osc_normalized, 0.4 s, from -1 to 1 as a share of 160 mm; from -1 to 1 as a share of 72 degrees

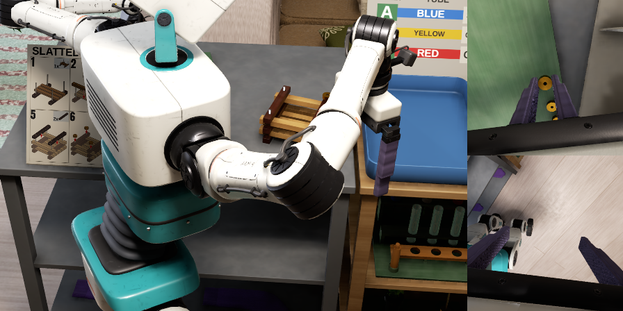R 294 -328 1187, 0 0 -100, 0 -100 0, 128. L 192 550 890, 0 0 -100, -35 -94 0, 25. Base. Camera -392 -1202 2033, 36 71 -60, 89 -45 0

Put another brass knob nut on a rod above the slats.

[0.000, 0.000, 0.000, 0.000, 0.000, 0.000, -1.00, 0.087, -0.098, 0.524, 0.000, -0.002, 0.075, 1.00, 0.000, 0.000, 0.000]
